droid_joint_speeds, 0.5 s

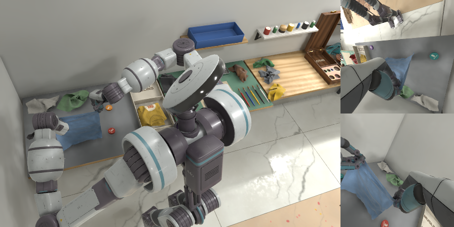R joints 100 19 -97 117 43 -87 95, 580 141 252, 0 1 -100, 99 12 0, 0, tips 21 53 152, 31 65 156, 6 55 152. L joints 24 49 1 121 65 -82 -131, 629 369 248, 87 -3 -49, 42 57 71, 0, tips 18 -51 153, 30 -61 154, 6 -59 153. Torso joints 523. Base. Camera -381 511 1531, 45 -42 -78, -58 -81 10

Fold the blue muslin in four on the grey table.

[-0.06, 0.03, -0.06, -0.19, -0.07, 0.19, -0.11, 1.00, 0.000, 0.000, 0.000, 0.000, 0.000, 0.000, 0.000, 0.000, 0.000, 0.14, -0.10, -0.19, -0.21, -0.12, 0.08, -0.08, 1.00, 0.000, 0.000, 0.000, 0.000, 0.000, 0.000, 0.000, 0.000, 0.000, 0.002, 0.000, 0.000, 0.000]
